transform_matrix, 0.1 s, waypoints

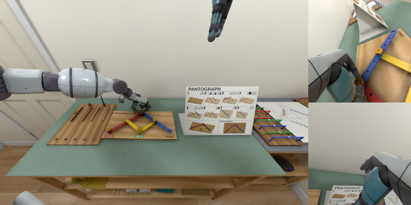R 689 -14 528, 0 0 -100, 99 -11 0, 119, tips 21 -14 152, 30 130 154, 6 130 155. L 681 299 42, -2 -1 -100, -62 78 0, 11, tips 24 -35 134, 26 -78 136, 9 -55 92. Base. Camera 211 30 568, 72 27 -63, 35 -94 0
right matrix: 0.111 0.994 -0.001 0.689 0.994 -0.111 -0.003 -0.014 -0.003 -0.001 -1.000 0.528; gripper: 0.119; thumb: 0.021 -0.014 0.152; index: 0.030 0.130 0.154; middle: 0.006 0.130 0.155
left matrix: -0.782 -0.623 -0.015 0.681 -0.623 0.782 -0.015 0.299 0.021 -0.002 -1.000 0.042; gripper: 0.011; thumb: 0.024 -0.035 0.134; index: 0.026 -0.078 0.136; middle: 0.009 -0.055 0.092
base: 0.000 0.000 0.000

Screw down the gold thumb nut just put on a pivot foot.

right matrix: 0.103 0.995 0.001 0.689 0.995 -0.103 -0.002 -0.013 -0.002 0.001 -1.000 0.528
left matrix: -0.833 -0.553 -0.016 0.680 -0.552 0.833 -0.013 0.299 0.021 -0.002 -1.000 0.042; gripper: 0.000; thumb: 0.025 -0.042 0.131; index: 0.027 -0.073 0.133; middle: 0.009 -0.054 0.088
